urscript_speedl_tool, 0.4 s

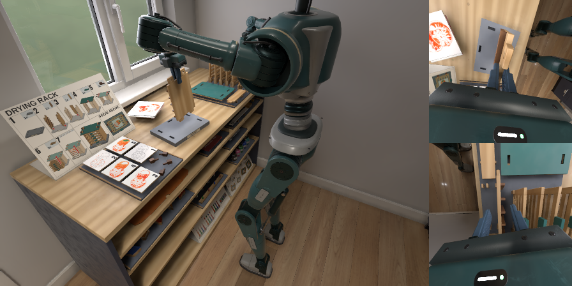R 185 469 1492, -18 96 -24, -94 -9 33, 42. L -169 400 998, 11 99 7, 82 -5 -57, 8. Base. Camera 654, -1 60 80, 100 2 0

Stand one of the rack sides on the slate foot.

speedl(in_tool([-0.070, -0.011, -0.009, 0.07, -0.09, 0.45]), a=5) # right
rq_move(159) # right
speedl(in_tool([-0.093, -0.004, 0.006, -0.01, -0.15, 1.72]), a=5) # left
rq_move(255) # left
set_base([0.000, 0.000, 0.000])
